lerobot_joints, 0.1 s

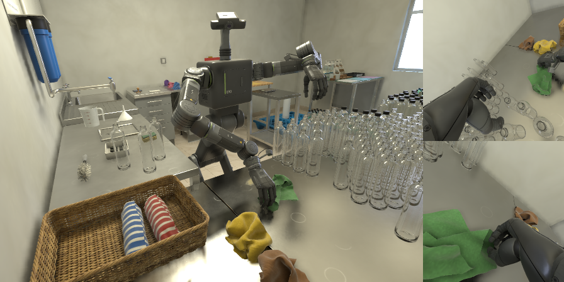R joints 69 39 -111 91 15 -55 104, 526 -210 15, 14 -3 -99, 97 -17 14, 10, tips 15 38 123, 21 63 126, 4 64 126, -12 62 122, -28 63 109. L joints 99 52 -78 119 78 -77 46, 438 150 383, 0 0 -100, -92 39 0, 51, tips 15 -14 124, 21 -80 125, 4 -80 125, -13 -81 122, -27 -83 110. Torso joints 363. Base. Camera 1037 -816 604, -77 52 -38, 57 82 -4
{"right_j1.pos": 69.2, "right_j2.pos": 38.9, "right_j3.pos": -110.9, "right_j4.pos": 91.4, "right_j5.pos": 14.8, "right_j6.pos": -55.4, "right_j7.pos": 103.6, "right_grip.pos": 11, "right_thumb_x.pos": 15.4, "right_thumb_y.pos": 38.0, "right_thumb_z.pos": 122.6, "right_index_x.pos": 21.0, "right_index_y.pos": 62.8, "right_index_z.pos": 125.7, "right_middle_x.pos": 3.9, "right_middle_y.pos": 63.9, "right_middle_z.pos": 125.6, "right_ring_x.pos": -12.5, "right_ring_y.pos": 61.5, "right_ring_z.pos": 121.6, "right_little_x.pos": -27.6, "right_little_y.pos": 63.1, "right_little_z.pos": 109.3, "left_j1.pos": 98.9, "left_j2.pos": 52.4, "left_j3.pos": -77.9, "left_j4.pos": 119.2, "left_j5.pos": 77.7, "left_j6.pos": -77.4, "left_j7.pos": 45.9, "left_grip.pos": 54, "left_thumb_x.pos": 14.5, "left_thumb_y.pos": -13.7, "left_thumb_z.pos": 124.0, "left_index_x.pos": 20.9, "left_index_y.pos": -79.9, "left_index_z.pos": 124.8, "left_middle_x.pos": 3.9, "left_middle_y.pos": -80.4, "left_middle_z.pos": 125.0, "left_ring_x.pos": -12.9, "left_ring_y.pos": -80.7, "left_ring_z.pos": 121.9, "left_little_x.pos": -27.1, "left_little_y.pos": -83.0, "left_little_z.pos": 109.6, "t1.pos": 363.4, "forward.pos": 0.0, "left.pos": 0.0, "turn_left.pos": 0.0}

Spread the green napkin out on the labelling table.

{"right_j1.pos": 68.8, "right_j2.pos": 38.8, "right_j3.pos": -111.0, "right_j4.pos": 91.0, "right_j5.pos": 14.6, "right_j6.pos": -55.2, "right_j7.pos": 103.8, "right_grip.pos": 7, "right_thumb_x.pos": 15.3, "right_thumb_y.pos": 39.1, "right_thumb_z.pos": 122.6, "right_index_x.pos": 21.1, "right_index_y.pos": 59.3, "right_index_z.pos": 124.0, "right_middle_x.pos": 3.9, "right_middle_y.pos": 62.9, "right_middle_z.pos": 124.7, "right_ring_x.pos": -12.4, "right_ring_y.pos": 58.3, "right_ring_z.pos": 121.5, "right_little_x.pos": -27.7, "right_little_y.pos": 60.2, "right_little_z.pos": 109.3, "left_j1.pos": 98.9, "left_j2.pos": 52.3, "left_j3.pos": -77.9, "left_j4.pos": 119.1, "left_j5.pos": 77.7, "left_j6.pos": -77.4, "left_j7.pos": 45.9, "left_grip.pos": 54, "left_thumb_x.pos": 14.7, "left_thumb_y.pos": -14.1, "left_thumb_z.pos": 123.9, "left_index_x.pos": 20.9, "left_index_y.pos": -80.1, "left_index_z.pos": 124.8, "left_middle_x.pos": 3.9, "left_middle_y.pos": -80.5, "left_middle_z.pos": 125.0, "left_ring_x.pos": -12.8, "left_ring_y.pos": -80.9, "left_ring_z.pos": 121.9, "left_little_x.pos": -27.0, "left_little_y.pos": -83.0, "left_little_z.pos": 109.7, "t1.pos": 363.3, "forward.pos": 0.2, "left.pos": 0.0, "turn_left.pos": 0.0}
